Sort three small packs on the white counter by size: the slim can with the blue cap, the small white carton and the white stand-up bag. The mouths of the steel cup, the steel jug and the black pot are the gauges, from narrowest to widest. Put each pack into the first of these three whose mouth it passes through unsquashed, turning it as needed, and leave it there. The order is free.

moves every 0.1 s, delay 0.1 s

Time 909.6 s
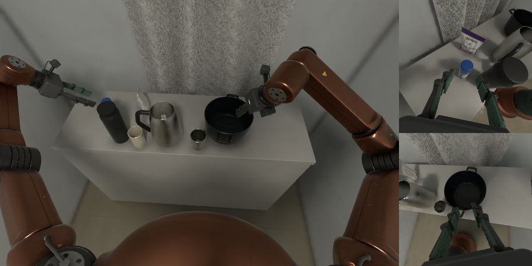C555 R542644377486588545595499531037e621620313 L374666414551580531552500415063e372627314

R570494485505500502540
R570494485505500502540
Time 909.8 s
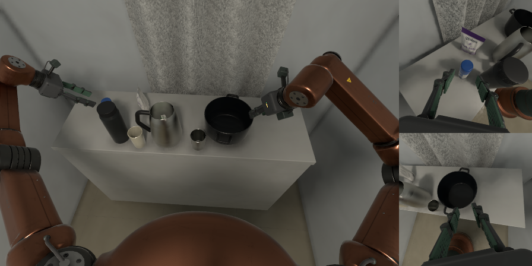C555 R554643374485587548595499531040e630620304 L374666414551580531552500415063e372628313

R568494485505501502540
R565494486505501501540 L500500500
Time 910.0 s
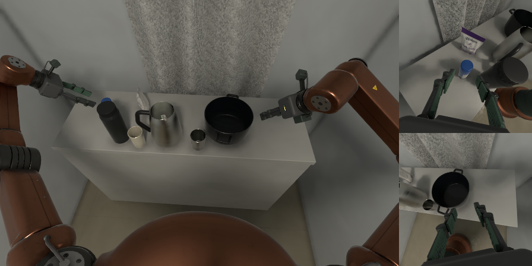C555 R565642372484585550595500531056e638620293 L374666414551580531552500415063e372628314

R556495488504500501540
R546495490503500500540
